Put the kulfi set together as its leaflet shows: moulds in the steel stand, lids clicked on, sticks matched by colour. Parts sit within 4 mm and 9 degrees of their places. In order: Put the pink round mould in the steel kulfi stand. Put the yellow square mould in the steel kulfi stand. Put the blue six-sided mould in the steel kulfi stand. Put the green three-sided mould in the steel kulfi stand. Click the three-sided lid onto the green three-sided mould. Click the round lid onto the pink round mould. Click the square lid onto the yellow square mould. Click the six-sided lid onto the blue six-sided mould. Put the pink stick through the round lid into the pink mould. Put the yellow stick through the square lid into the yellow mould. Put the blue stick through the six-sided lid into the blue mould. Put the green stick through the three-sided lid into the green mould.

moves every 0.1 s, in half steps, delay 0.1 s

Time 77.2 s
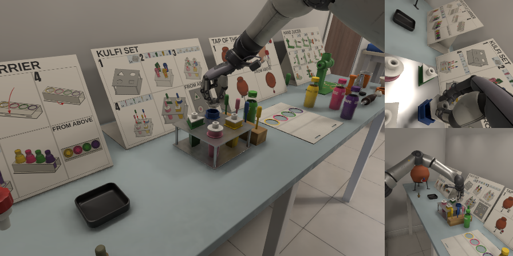C527 R518566425498600500400499505010t513526604i520546605m506550605r491536547e554491361

R498520500498510498500
R498524500498510498500
R500524498
R500522498
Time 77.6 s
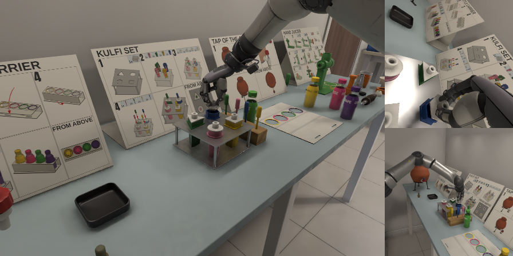C527 R517570425500600499400500510010t513526604i520546605m506550605r491536547e553493362

R502516498
R502512498500500500500
hold
hold
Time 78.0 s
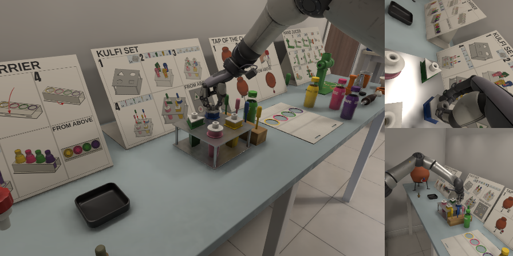C527 R517572425500600499401500511010t513526604i520546605m506549605r491536547e553494362

hold
R500510498
R500516498
R500522498
R500528498
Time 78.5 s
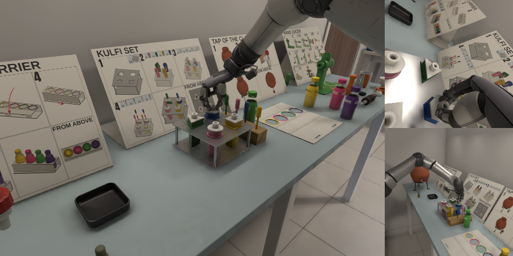C527 R517572425499600499401500511009t513526604i520546605m506549605r491536547e553495362

R500530498
R500530498
hold
hold
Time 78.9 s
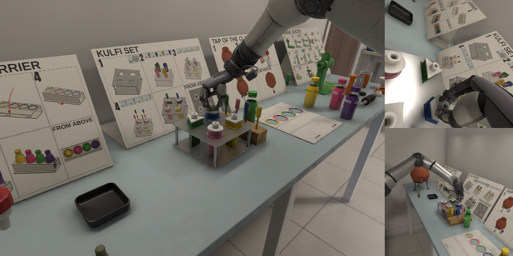C527 R517573425499600499401499511009t513526604i520546605m506549605r491536547e553495363

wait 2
R502520500
R502510500
R502500500
R502490500
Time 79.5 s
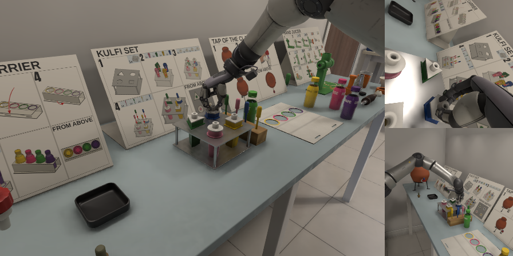C527 R517573425500600499401500510009t513526604i520546605m506549605r491536547e553495362

R500486500
R500484498
R500486496
hold
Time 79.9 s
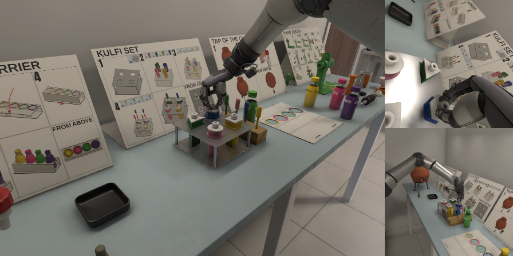C527 R517571425500600499401500511010t513526604i520546605m506550605r491536547e553494362

hold
hold
R500502498
R500506498500502500500
R500510498
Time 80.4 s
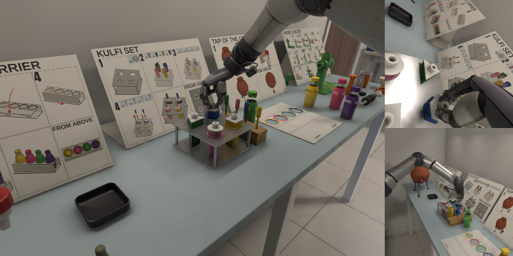C527 R517571425500600499401500511010t513526604i520546605m506550605r491536547e553494362

R502510498
hold
hold
R500500498
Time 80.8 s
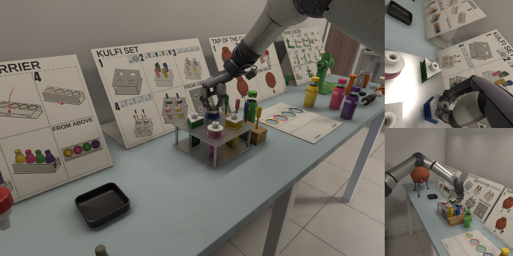C527 R517573425500600499401500511010t513526604i520546605m506549605r491536547e553494362

R500500498
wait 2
R500498498t501505499i499497499m500497499
R500496498t500501500i500500501m500500501
Rt500499500i500502500m500502500
R500490498t500498500i500503500m500503500
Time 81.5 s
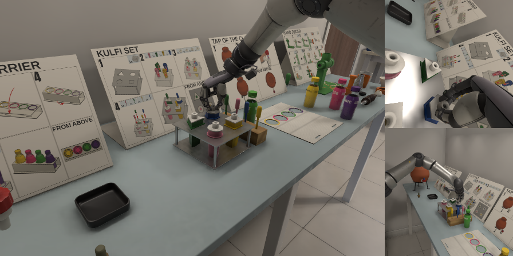C527 R517572425500600498401500511011t513524604i521547606m506550606r491536547e553494362

R500476498t500496500i500504500m500504500
R502454498500498500500t500492500i500512500m500509500r500499502
R506420501500494500500t500494500i500511500m500508500r500498505
R514396505502488500500t500497500r500498505
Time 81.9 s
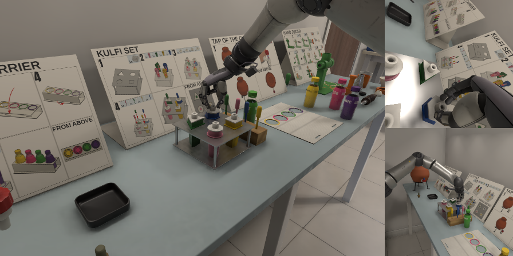C527 R517569425500600498401500511025t512519604i521555606m506557605r491535548e554492361

R544408524502480500500i500504500r500499505
R578442542502474500500r500500504
R605488559502472500500
R612520563502472500500i499500500
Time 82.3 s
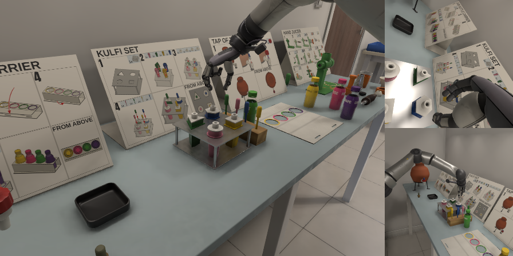C527 R524556430500600499400500501031t512517604i521561606m506560605r491534554e559488366

R588540549502478500500m499501500
R557546530500484500500
R527536511
R512522503
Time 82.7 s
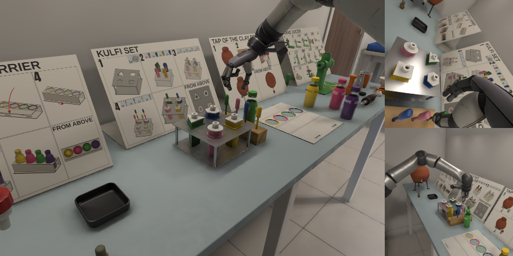C527 R538562438500600500401500489032t512517604i520561605m505561605r491534555e564492375

hold
R502502498
hold
hold
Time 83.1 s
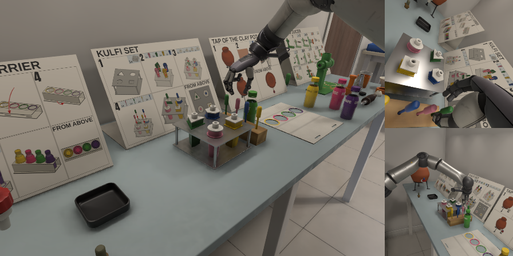C527 R538564438500600500401500488032t512517604i520561605m505561605r491534555e564492376

R500510498t500505500i500495500m500495500
R502520498502500500500
R504534498i500494500m500495500
R504540498t500504500i500494500m500495500
R502538498i500494500m500495500
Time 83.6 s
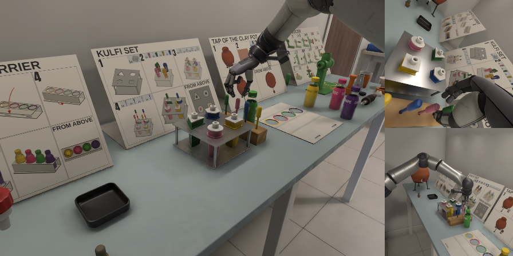C527 R539567438500600500401500488021t512522604i520555606m505556605r491534555e564494377

R500532498t500504500i500494500m500495500
R500524498t500504500i500494500m500495500
R500516498t500504500i500494500m500495500
Rt500504500i500493499m500494499
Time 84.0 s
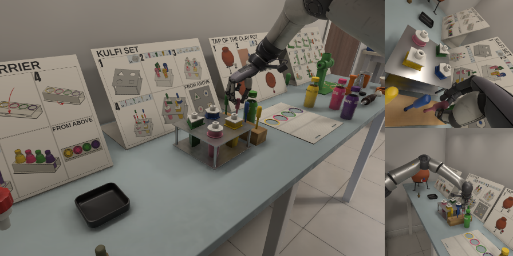C527 R539572438500600500401500488010t513526604i520548606m505550606r491534555e563496378

Rt500501499i500497499m500499499
Rt501506499m500498499
Rt501511496i499497498m500497498r500500498
Rt501512496i499496498m500496498
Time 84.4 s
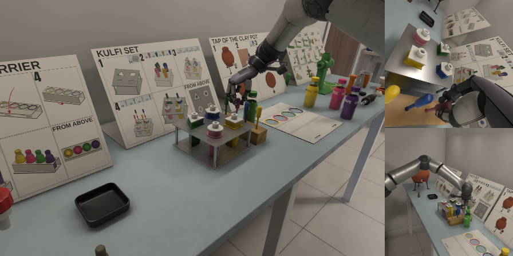C527 R539573438500600500401500488007t513527604i520545605m505548605r491534555e563496378

Ri499495498m500495498r500500498
R500496498t501510497i498494498m500494497r500500498
R500476498r500500498
R500452498r500500498
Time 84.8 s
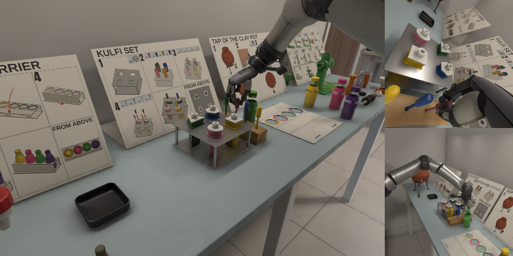C527 R539573438500600500401500488006t513528604i520545605m505548605r491534552e563496378

R500424498
R502404496m500494498r500500498e514458481
R500386496e518452478
R499372492
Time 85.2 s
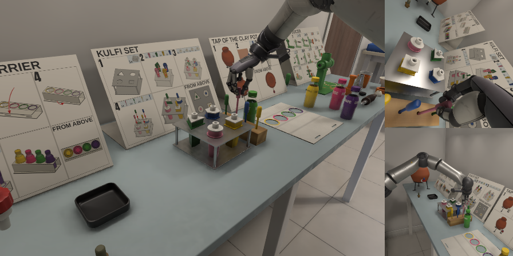C527 R539560438500600500401500488006t513528604i520545605m506548605r491534549e565490375

R485376466500500502500i499495498r500501498
R468392435
R452422401500500502500
R440450379500500502500
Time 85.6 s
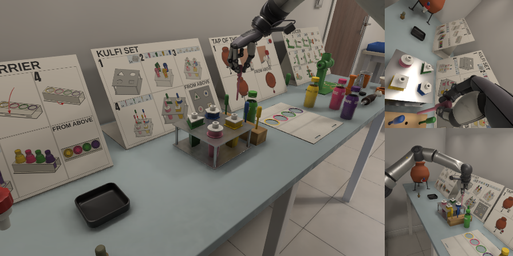C527 R535542431499600500401499488006t513528604i520545605m506548605r491535548e565482365

R435470367r500501499
R433480363500500504500
R433484363
R437490369
